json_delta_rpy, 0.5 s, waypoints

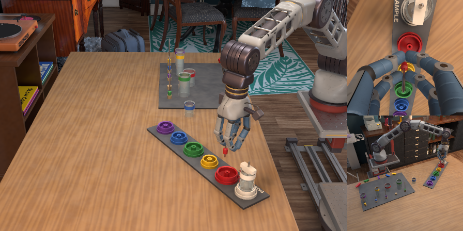R 775 542 118, 2 0 -100, 75 66 1, 0, tips 18 -6 146, 18 7 146, -18 6 147, -18 -11 147. Base. Camera 943 1577 772, -1 -88 -48, -100 0 1

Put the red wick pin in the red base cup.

{"arm": {"position": {"x": -7.0, "y": 26.3, "z": -24.1}, "rotation": {"roll": 0.3, "pitch": 0.0, "yaw": 0.0}, "thumb": {"thumb_x": 0.0, "thumb_y": 2.7, "thumb_z": -1.2}, "index": {"index_x": 0.0, "index_y": -3.6, "index_z": -2.1}, "middle": {"middle_x": 0.0, "middle_y": -5.9, "middle_z": -3.2}, "ring": {"ring_x": 0.0, "ring_y": 5.9, "ring_z": -3.0}}, "base": {"forward": 0.0, "left": 0.1, "turn_left": 0.0}}
